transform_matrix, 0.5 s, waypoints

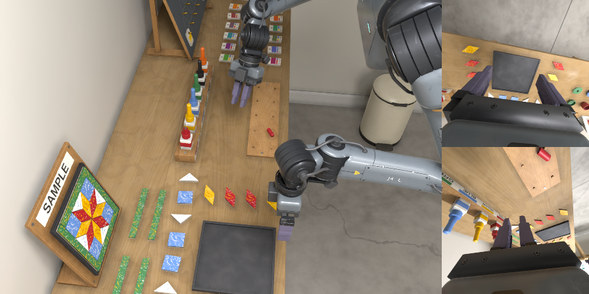R 363 -159 161, 17 37 -91, -91 42 1, 20. L 221 289 209, 0 0 -100, 0 100 0, 94. Base. Camera 308 901 1119, 7 -67 -74, -99 -11 0
right matrix: -0.389 -0.906 0.167 0.363 -0.827 0.423 0.371 -0.159 -0.407 0.006 -0.914 0.161; gripper: 0.020
left matrix: -1.000 0.000 0.000 0.221 0.000 1.000 -0.001 0.289 0.000 -0.001 -1.000 0.209; gripper: 0.094
base: 0.000 0.000 0.000

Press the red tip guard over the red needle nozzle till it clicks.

right matrix: -0.816 -0.574 0.065 0.271 -0.572 0.819 0.049 -0.179 -0.081 0.003 -0.997 0.091; gripper: 0.000
left matrix: -1.000 0.000 0.000 0.220 0.000 1.000 0.000 0.290 0.000 0.000 -1.000 0.209
